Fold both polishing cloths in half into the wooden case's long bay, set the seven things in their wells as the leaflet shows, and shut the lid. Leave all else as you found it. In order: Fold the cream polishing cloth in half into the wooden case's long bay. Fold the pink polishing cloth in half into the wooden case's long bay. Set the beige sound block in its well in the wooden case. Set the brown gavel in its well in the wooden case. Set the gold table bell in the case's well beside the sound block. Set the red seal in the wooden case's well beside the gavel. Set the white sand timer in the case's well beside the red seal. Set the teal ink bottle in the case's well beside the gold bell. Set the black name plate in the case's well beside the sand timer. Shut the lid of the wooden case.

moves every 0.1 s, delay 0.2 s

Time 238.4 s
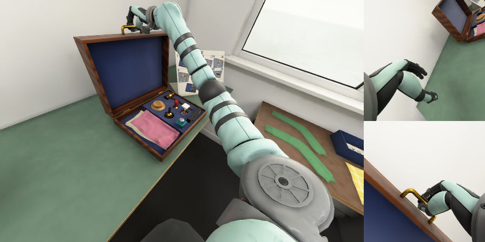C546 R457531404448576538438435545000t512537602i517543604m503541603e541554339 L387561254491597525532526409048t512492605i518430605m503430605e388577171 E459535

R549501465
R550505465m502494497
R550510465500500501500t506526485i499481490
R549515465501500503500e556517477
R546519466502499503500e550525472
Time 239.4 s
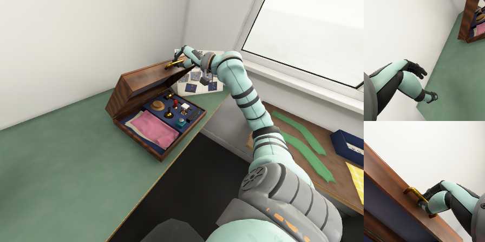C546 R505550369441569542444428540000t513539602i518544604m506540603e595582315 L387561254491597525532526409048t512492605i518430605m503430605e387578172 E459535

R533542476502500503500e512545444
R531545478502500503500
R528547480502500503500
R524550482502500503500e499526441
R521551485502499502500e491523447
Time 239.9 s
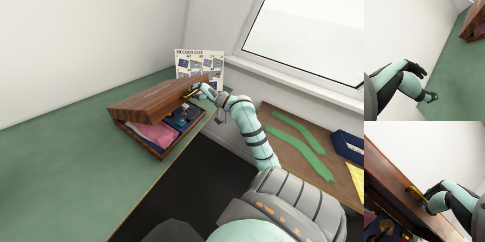C545 R523574357437563546449422537000t513540602i518544604m506541603e602604283 L387561254491597525532526409048t512492605i518430605m503430605e387577172 E459535

R517549487501499502500e485521455
R513543491501500501500
R509536494501500501500
R506527495501500501500
R504520496
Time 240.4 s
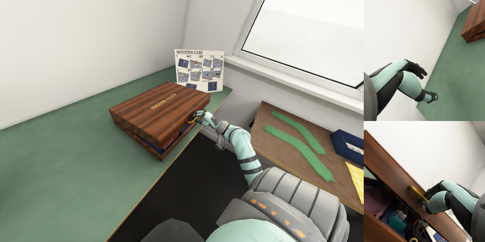C545 R530600352434558547453419534000t513540602i518543604m506541603e594615260 L387561254491597525532526409048t512492605i518430605m503430605e387577172 E459535

R503515498
R503513498500500500500
R502510498
R502508498
R502506499501499500500
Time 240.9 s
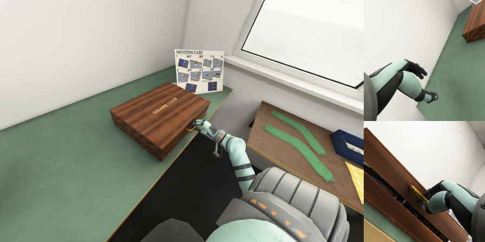C545 R532609351434557548454418534000t513540602i518543604m506541603e588618255 L387561254491597525532526409048t512492605i518430605m503430605e387577172 E459535

R501504499
R501503499500500500500
R501503499
hold
R502501499
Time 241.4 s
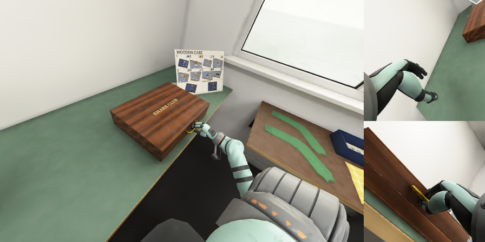C545 R532612351433557548454418533000t513540601i518544605m506541603e587619254 L387561254491596525532526409048t512492605i518430605m503430605e387578172 E459535

R502501499
Ri498479488
Rt504524486i498479489
Rt502515492i499487493m498497498
R502500499t500496500i500501499m497507501
R503499499t499482503i500511500m498515502
R503498499t499480503i500513501m499514502
Ri500512501m499510501
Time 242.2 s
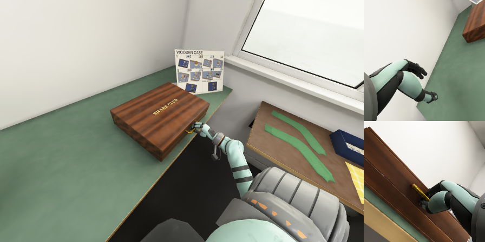C545 R532613351433557548453418533000t513539601i518547605m504545604e587619254 L387561254491597525532526409048t512492605i518430605m503430605e387577172 E459535

R501498498t500493501i500504500m500506500
Ri500503500m500505500
R501497499
R506491496i500501500m500503501
R511484492
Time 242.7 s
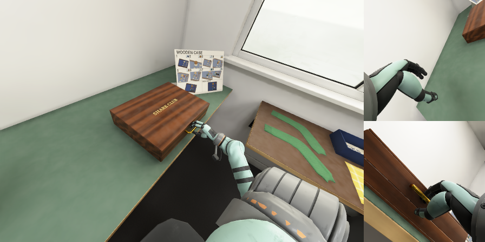C545 R533613350433557548454418533024t512521605i518558605m504557604e587619254 L387561254491597525532526409048t512492605i518430605m503430605e387577172 E459535

R515473489i500499500m500499500
R516464488
R513462491
R508464494
R504473497
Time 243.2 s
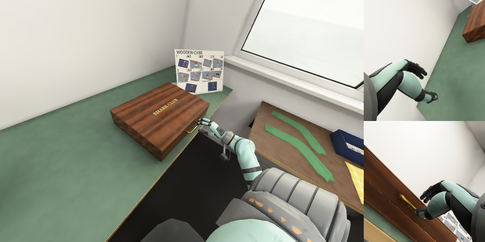C545 R539600346434557548453418533025t512521605i518558605m504558605e597612251 L387561254491596525532526409048t512492605i518430605m503430605e387578172 E459535

R502482498
R501491499
hold
hold
hold
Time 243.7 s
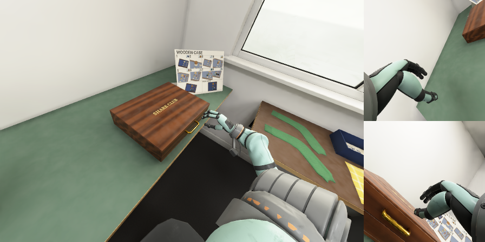C545 R541590345433557548453418533025t512521605i518558605m504558605e602608253 L387561254491597525532526409048t512492605i518430605m503430605e387578172 E459535

hold
hold
R501498500
hold
hold
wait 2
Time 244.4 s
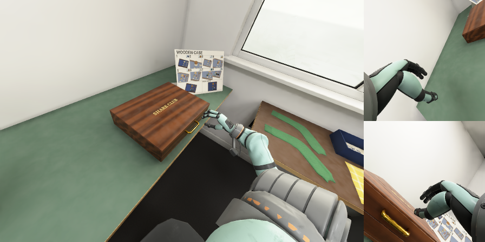C545 R541590345433557548454418533025t512521605i518558605m504558605e602608253 L387561254491597525532526409048t512492605i518430605m503430605e387577172 E459535

hold
hold
hold
hold
hold
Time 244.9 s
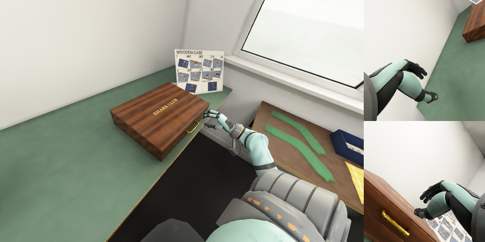C545 R541590345433557548454418533025t512521605i518558605m504558605e602608253 L387561254491597525532526409048t512492605i518430605m503430605e387577172 E459535

hold
hold
hold
hold
hold
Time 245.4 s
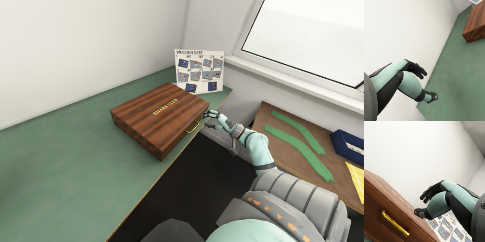C545 R541590345433557548454418533025t512521605i518558605m504558605e602608253 L387561254491597525532526409048t512492605i518430605m503430605e387577172 E459535

done
